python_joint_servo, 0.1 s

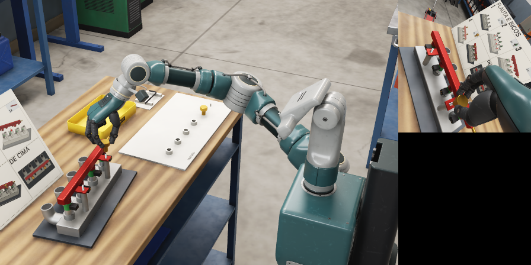R joints 107 32 -85 68 104 -71 -10, 663 -73 174, 1 0 -100, 68 74 1, 17, tips 16 29 124, 25 60 126, 7 63 125, -10 43 56, -22 42 51. Torso joints 512. Base. Camera -80 1056 1053, 32 -78 -54, -92 -38 1
arm.servo_j([1.861, 0.557, -1.484, 1.184, 1.815, -1.238, -0.173])
arm.gripper.move(0.017)
arm.move_thumb(0.016, 0.029, 0.124)
arm.move_index(0.025, 0.060, 0.126)
arm.move_middle(0.007, 0.063, 0.125)
arm.move_ring(-0.010, 0.043, 0.056)
arm.move_little(-0.022, 0.042, 0.051)
torso.move(0.512)
base.move(0.000, 0.000, 0.000)

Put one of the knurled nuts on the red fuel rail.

arm.servo_j([1.855, 0.559, -1.485, 1.191, 1.811, -1.231, -0.169])
arm.gripper.move(0.002)
arm.move_thumb(0.020, 0.057, 0.114)
arm.move_index(0.022, 0.046, 0.120)
arm.move_middle(0.005, 0.049, 0.119)
arm.move_ring(-0.011, 0.042, 0.056)
arm.move_little(-0.021, 0.041, 0.052)
